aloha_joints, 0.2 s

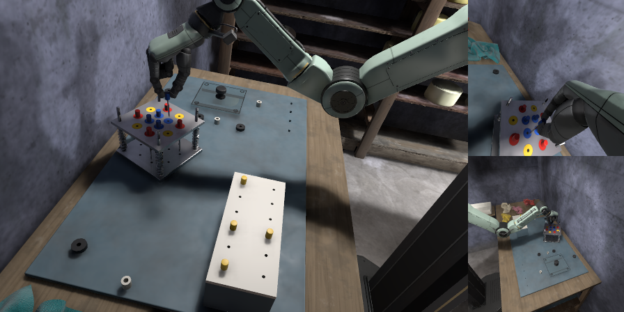R joints 6 38 85 20 -87 -25, 781 12 1088, 6 4 -100, 91 41 7, 0, tips 19 42 149, 22 69 150, 8 54 76, -13 51 68. Torso joints 732. Base. Camera 547 664 1493, 5 -75 -66, -98 -17 12
[0.112, 0.668, 1.489, 0.355, -1.523, -0.436, 0.00, 0.019, 0.042, 0.149, 0.022, 0.069, 0.150, 0.008, 0.054, 0.076, -0.013, 0.051, 0.068, 0.732, 0.000, 0.000, 0.000]

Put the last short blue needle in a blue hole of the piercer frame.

[0.104, 0.668, 1.476, 0.350, -1.509, -0.434, 0.00, 0.020, 0.052, 0.146, 0.023, 0.060, 0.147, 0.008, 0.054, 0.076, -0.013, 0.051, 0.067, 0.732, 0.000, 0.000, 0.000]
